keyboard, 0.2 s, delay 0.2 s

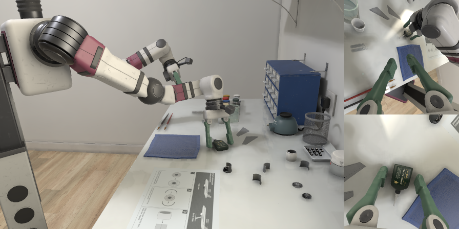R 148 420 859, 8 95 -31, -97 0 -25, 66. L 31 281 1064, 35 70 -62, -10 -63 -77, 26. Camera 443, -2 33 94, 100 6 0

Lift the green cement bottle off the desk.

-
